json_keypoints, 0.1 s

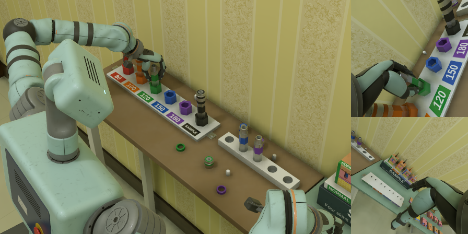R 317 -471 329, 0 0 -100, 100 0 0, 81, tips 13 -10 103, 18 89 104, 3 90 105. L 521 411 67, 1 -1 -100, -97 23 -1, 17, tips 13 -23 104, 21 -53 106, 5 -51 104. Base. Camera -212 -875 1237, 39 63 -67, 82 -57 -5
{"right": {"points": [317.1, -470.7, 449.2, 266.5, -470.6, 329.3, 367.1, -470.5, 329.0], "thumb": [12.6, -10.3, 103.3], "index": [17.8, 89.0, 104.3], "middle": [3.4, 89.6, 105.3]}, "left": {"points": [520.6, 412.9, 186.6, 503.4, 415.5, 66.4, 539.1, 407.2, 66.7], "thumb": [12.8, -22.5, 104.2], "index": [21.0, -53.0, 105.6], "middle": [5.2, -50.7, 104.1]}, "base": [0.0, 0.0, 0.000]}

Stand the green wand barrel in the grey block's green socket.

{"right": {"points": [317.2, -470.5, 449.2, 266.7, -470.4, 329.3, 367.3, -470.3, 329.2]}, "left": {"points": [520.9, 413.0, 186.1, 501.5, 416.1, 65.9, 541.6, 406.8, 66.3], "thumb": [13.4, -20.5, 104.1], "index": [21.0, -55.4, 105.5], "middle": [5.2, -53.5, 104.8]}, "base": [0.1, -0.1, 0.000]}
